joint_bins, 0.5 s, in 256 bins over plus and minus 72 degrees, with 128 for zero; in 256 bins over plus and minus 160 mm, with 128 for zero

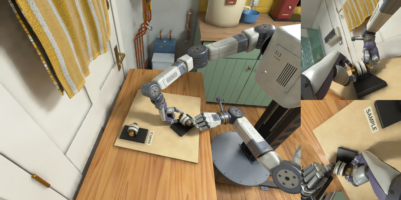R joints 78 4 -86 35 107 -101 28, 550 -32 57, -92 9 -39, 40 21 -89, 16, tips 15 25 124, 15 69 125, 6 43 74, -10 41 66, -21 39 59. L joints 36 25 -86 114 -55 -89 107, 514 23 60, 84 -14 -53, -54 -29 -79, 15, tips 15 -25 124, 15 -68 126, 7 -43 74, -10 -40 65, -22 -39 59. Torso joints 658. Camera 779 467 730, -11 -69 -71, -98 20 -4

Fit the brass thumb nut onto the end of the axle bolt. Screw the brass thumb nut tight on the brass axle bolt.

125 164 133 193 115 176 139 42 128 128 128 128 128 128 128 128 128 128 128 128 128 128 128 130 129 160 143 200 126 121 41 128 128 128 128 128 128 128 128 128 128 127 128 128 128 128 128
